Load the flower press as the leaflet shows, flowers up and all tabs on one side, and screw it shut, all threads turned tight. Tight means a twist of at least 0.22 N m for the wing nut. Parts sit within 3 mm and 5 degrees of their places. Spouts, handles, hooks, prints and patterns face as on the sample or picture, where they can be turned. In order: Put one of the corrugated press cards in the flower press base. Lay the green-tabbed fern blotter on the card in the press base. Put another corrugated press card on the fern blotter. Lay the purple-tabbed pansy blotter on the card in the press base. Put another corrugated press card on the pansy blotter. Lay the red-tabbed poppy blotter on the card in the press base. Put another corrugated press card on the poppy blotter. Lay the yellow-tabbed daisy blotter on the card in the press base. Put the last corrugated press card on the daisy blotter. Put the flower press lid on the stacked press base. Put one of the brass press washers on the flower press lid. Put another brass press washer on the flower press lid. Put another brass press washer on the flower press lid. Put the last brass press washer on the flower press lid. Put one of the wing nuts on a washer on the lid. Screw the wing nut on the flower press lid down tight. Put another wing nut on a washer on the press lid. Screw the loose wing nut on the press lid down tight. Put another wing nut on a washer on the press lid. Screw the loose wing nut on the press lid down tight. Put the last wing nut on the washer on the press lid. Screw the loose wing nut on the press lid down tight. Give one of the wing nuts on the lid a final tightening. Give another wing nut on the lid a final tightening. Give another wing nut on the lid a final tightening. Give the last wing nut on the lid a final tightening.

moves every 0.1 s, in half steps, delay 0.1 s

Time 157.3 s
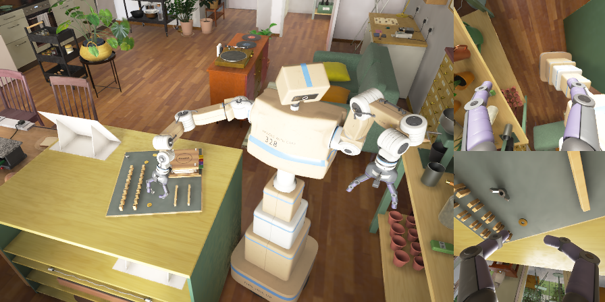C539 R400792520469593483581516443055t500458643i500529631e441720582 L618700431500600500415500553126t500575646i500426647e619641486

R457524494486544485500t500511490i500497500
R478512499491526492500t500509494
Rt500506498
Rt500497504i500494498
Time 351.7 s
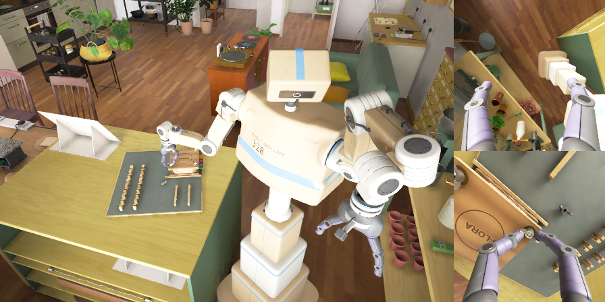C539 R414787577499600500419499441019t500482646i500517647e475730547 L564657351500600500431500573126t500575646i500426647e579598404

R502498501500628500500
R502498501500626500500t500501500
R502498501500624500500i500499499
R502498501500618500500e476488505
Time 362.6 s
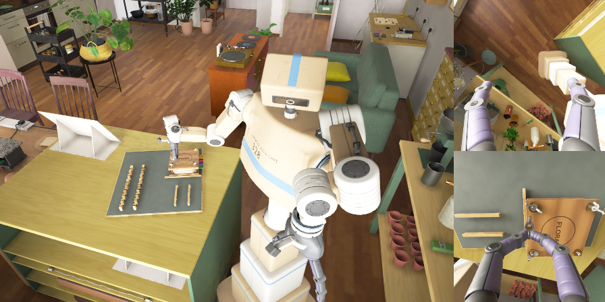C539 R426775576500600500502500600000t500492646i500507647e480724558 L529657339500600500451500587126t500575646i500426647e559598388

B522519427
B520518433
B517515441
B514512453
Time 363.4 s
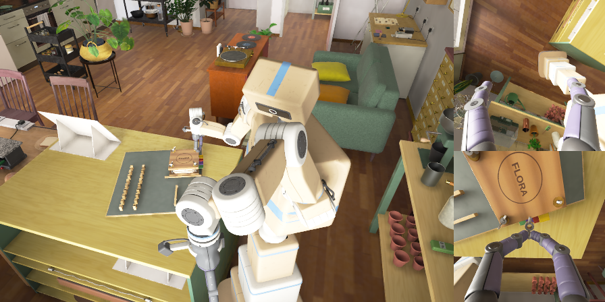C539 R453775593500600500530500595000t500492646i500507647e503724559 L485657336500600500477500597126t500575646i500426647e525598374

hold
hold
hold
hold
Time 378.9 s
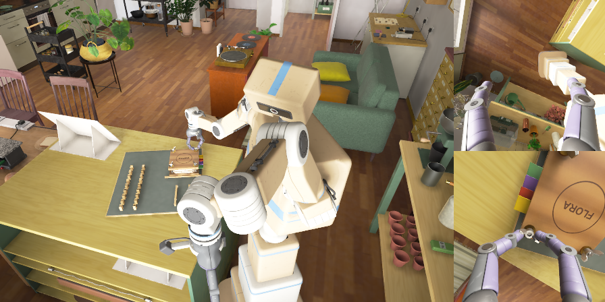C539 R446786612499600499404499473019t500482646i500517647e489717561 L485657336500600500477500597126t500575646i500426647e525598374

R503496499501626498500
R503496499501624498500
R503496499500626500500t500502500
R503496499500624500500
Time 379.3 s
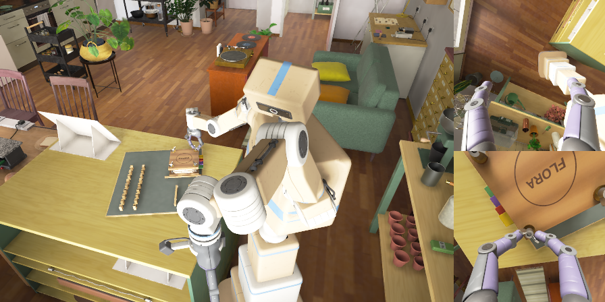C539 R446787612500600500418500558019t500482646i500517647e484713561 L485657336500600500477500597126t500575646i500426647e525598374

R503496499500628500500
R504496498501624498500
R504496498501624498500
R502496497500612500500i500500499
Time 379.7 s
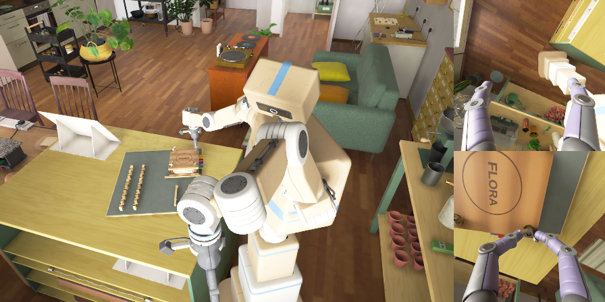C539 R446787612499600500495500600019t500482646i500517647e478707562 L485657336500600500477500597126t500575646i500426647e525598374

R503488499500524500500
R503480499500434500500
R504476498500384500500t500502499
R502476497500374500500t500500499i500500501
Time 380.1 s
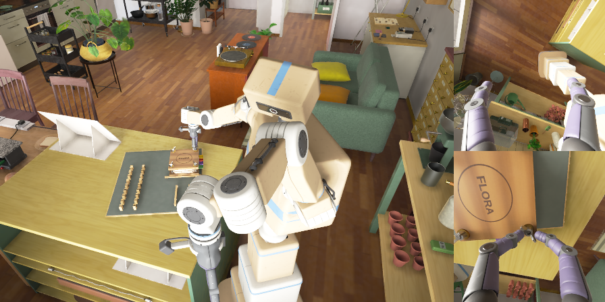C539 R446784612500600500496500600017t500483646i500517646e477704563 L485657336500600500477500597126t500575646i500426647e525598374

R502480497500372500500t500499500
R504486498500372500500
R504490498500374500500
R504494498499376502500
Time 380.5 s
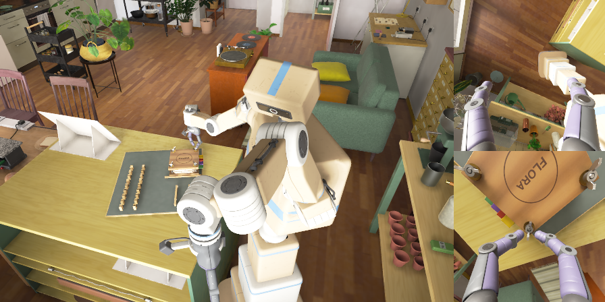C539 R446781612500600500419500559018t500483646i500517647e482711561 L485657336500600500477500597126t500575646i500426647e525598374

R504496498499374502500
R503498499499372502500
R503496499500374500500
R501496498500376500500
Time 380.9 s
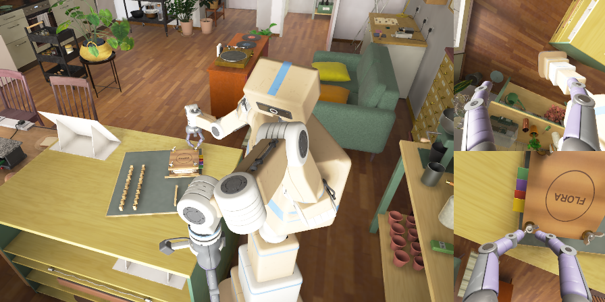C539 R446781612500600499404500474018t500483646i500517647e488716561 L485657336500600500477500597126t500575646i500426647e525598374

R503496499499372502500
R503498499499374502500
R503508499499374502500
R502520497499390502500
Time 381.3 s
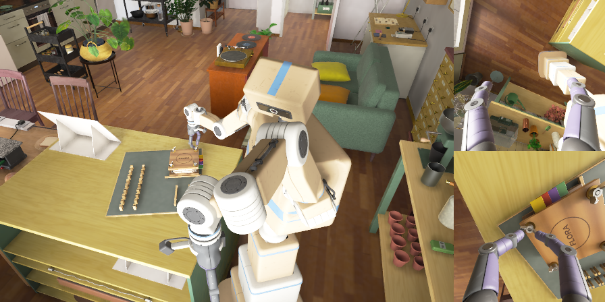C539 R446782612501600500460500408018t500483646i500517647e491717562 L485657336500600500477500597126t500575646i500426647e525598374

R502522497499472502500
R501518498502566501500e488500488
R501508498502616501500
R502500497500626500500
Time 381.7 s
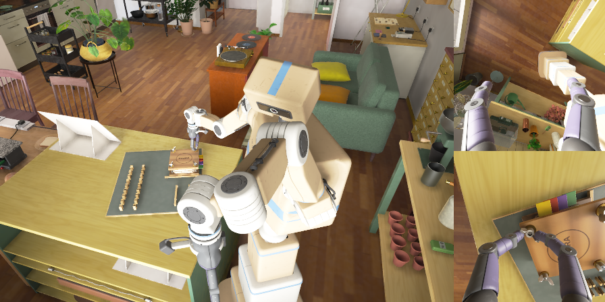C539 R446786612500600500462500407018t500483646i500517647e491717563 L485657336500600500477500597126t500575646i500426647e525598374

R504498498500630500500
R503498499501626498500
R503498499501626498500
R503496499500626500500e466476499
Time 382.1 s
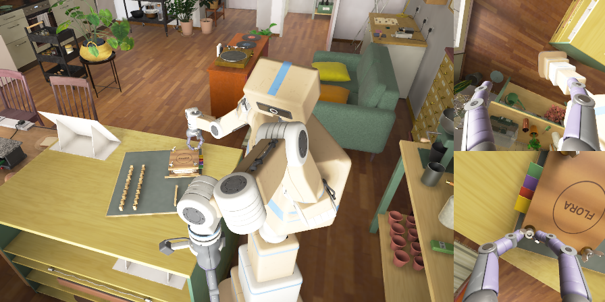C539 R446787612500600499404500473019t500482646i500517647e487716561 L485657336500600500477500597126t500575646i500426647e525598374

R503496499502626501500i500499499
R504496498501626498500
R504496498501626498500
R503496499500628500500t500501500
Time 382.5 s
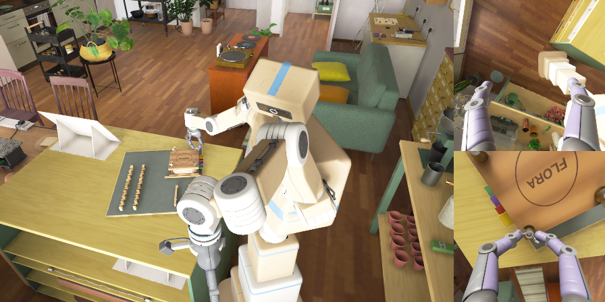C539 R446787612500600500418500558019t500482646i500517647e481711561 L485657336500600500477500597126t500575646i500426647e525598374

R503496499500628500500
R504496498500628500500
R504494498500624500500
R502496497500616500500t500502499
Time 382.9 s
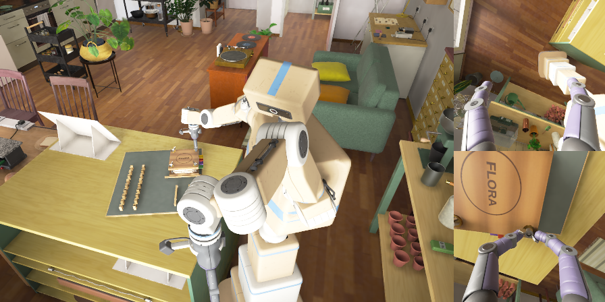C539 R446787612499600500495500600019t500482646i500517646e476704563 L485657336500600500477500597126t500575646i500426647e525598374

R501496498500576500500i500499500
R501494498500532500500
hold
R504496498
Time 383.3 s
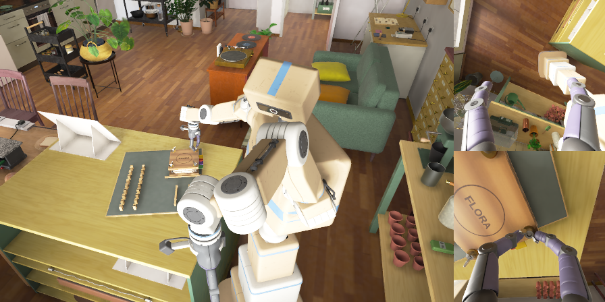C539 R446787612500600500539500592018t500482646i500517646e475700565 L485657336500600500477500597126t500575646i500426647e525598374

hold
hold
R503486499500450500500
R503478499500400500500
R504476498500376500500
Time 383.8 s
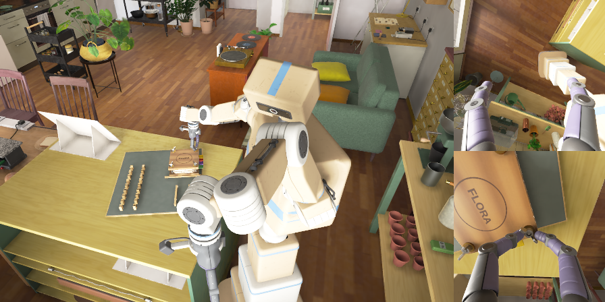C539 R446786612500600500518500598017t500483646i500517646e475700565 L485657336500600500477500597126t500575646i500426647e525598374

R505478496500374500500t500499500
R504480498500372500500i500501500
R504484498500372500500
R504490498500372500500
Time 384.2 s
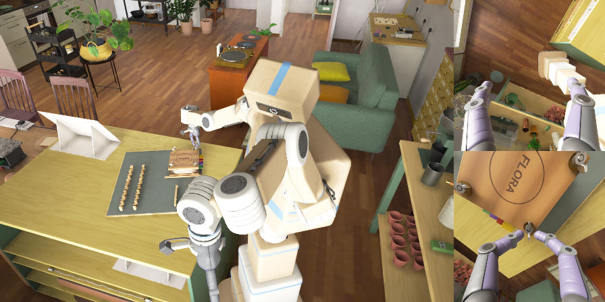C539 R446782612500600500435500576018t500483646i500517646e477706562 L485657336500600500477500597126t500575646i500426647e525598374

R502494497499372502500
R501496498499372502500
R503496499500374500500
R504498498500374500500
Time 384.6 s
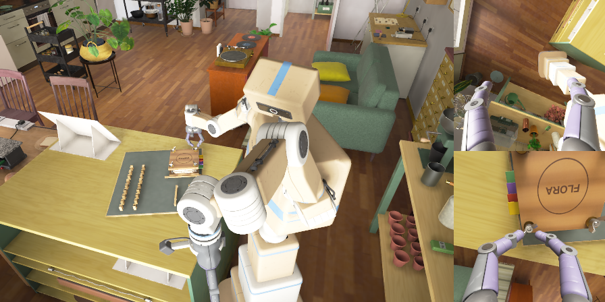C539 R446781612500600500400500495019t500482646i500517646e484713561 L485657336500600500477500597126t500575646i500426647e525598374

R504498498499376502500
R503496499499376502500
R503498499499374502500
R503508499500374500500
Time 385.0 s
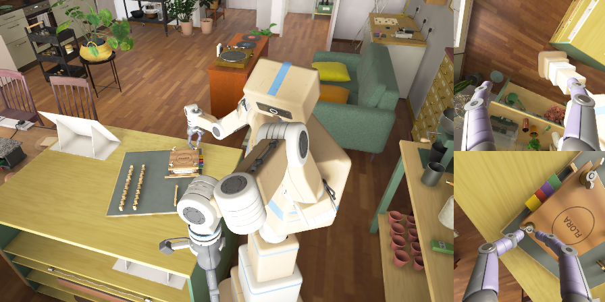C539 R446782612501600500441500419019t500482646i500517646e489717561 L485657336500600500477500597126t500575646i500426647e525598374

R501518498501390503500
R501522498499472502500
R503518499499566502500
R503508499502616501500e476490490
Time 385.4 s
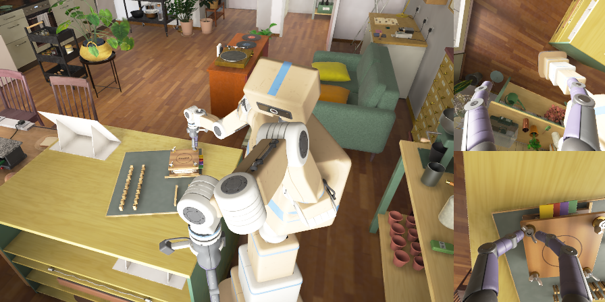C539 R446786612501600499482499402019t500482646i500517646e491717563 L485657336500600500477500597126t500575646i500426647e525598374

R502502497502628501500
R502496497500628500500i500499500
R501496498500628500500t500504499i500494498
R503496499501630498500t500507498i500489497
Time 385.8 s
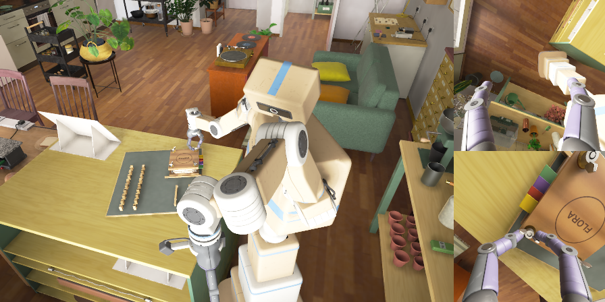C539 R446787612499600499413499451020t500482646i500518646e487715561 L485657336500600500477500597126t500575646i500426647e525598374

R503496499501628498500t500508497i500489496
R504496498500628500500t500506498i500491497
R504496498500626500500t500503499i500495498
R504494498500622500500t500502500i500497499
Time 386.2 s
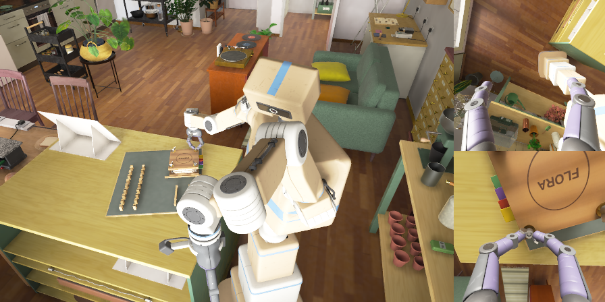C539 R446787612499600500408499539012t500485645i500514645e481710561 L485657336500600500477500597126t500575646i500426647e525598374

R504496498500624500500t500501500i500498500
R504496498500624500500t500501500i500499500
R503496499500628500500t500500501i500499500
R503496499500624500500i500500501
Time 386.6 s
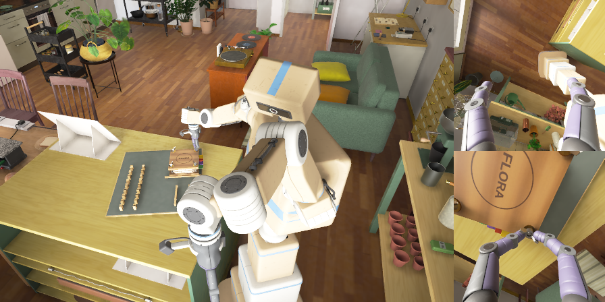C539 R446787612499600500463500593013t500485645i500515646e476703564 L485657336500600500477500597126t500575646i500426647e525598375

R502494497500610500500
R502488497500528500500t500500499i500501500
R503480499500434500500
R503476499500384500500t500502499i500498499
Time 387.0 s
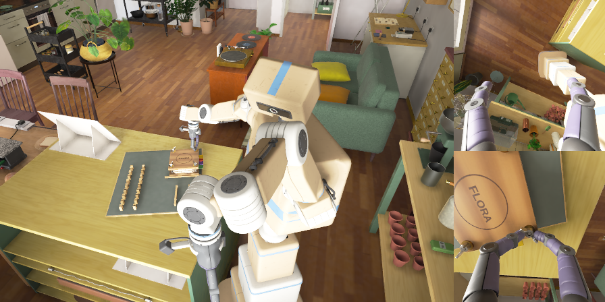C539 R446786612499600500517500599015t500484646i500515647e475699566 L485657336500600500477500597126t500575646i500426647e525598374

R502476497500376500500t500498500i500502500
R505480496500376500500t500498501
R504486498500374500500e512524491
R504492498500374500500e517524494
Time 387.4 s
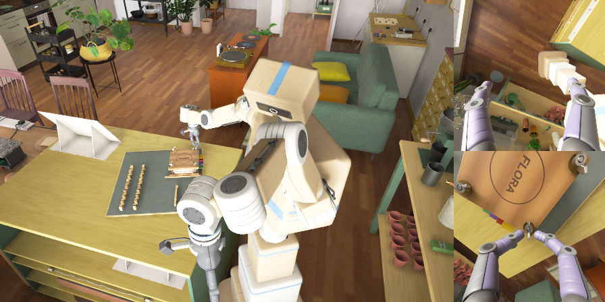C539 R446782612500600500435500576017t500483646i500516646e476704563 L485657336500600500477500597126t500575646i500426647e525598374

R503494499500372500500
R504496498500372500500
R504498498500374500500
R504496498499374502500
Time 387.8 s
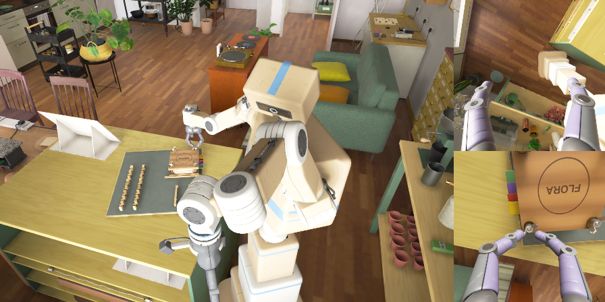C539 R446782612500600500400500495018t500482646i500517646e481710561 L485657336500600500477500597126t500575646i500426647e525598375

R504496498499374502500
R504496498499376502500
R503498499500376500500
R503508499502374501500
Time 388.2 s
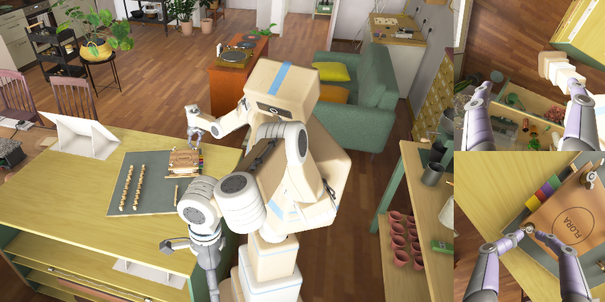C539 R446782612501600499442500419018t500482646i500517646e487715561 L485657336500600500477500597126t500575646i500426647e525598375

R501518498499384502500
R501514498499426502500
hold
R504498498501496503500
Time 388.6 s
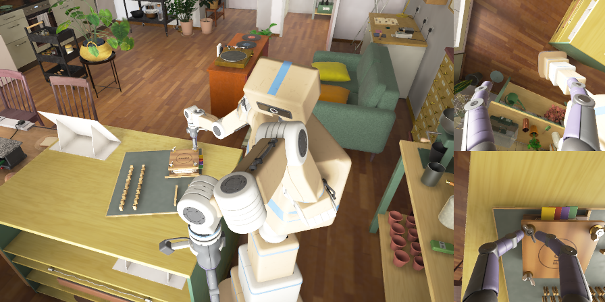C539 R446785612501600500504500400018t500482646i500517646e490717562 L485657336500600500477500597126t500575646i500426647e525598374

hold
R504496498500500500500
hold
hold
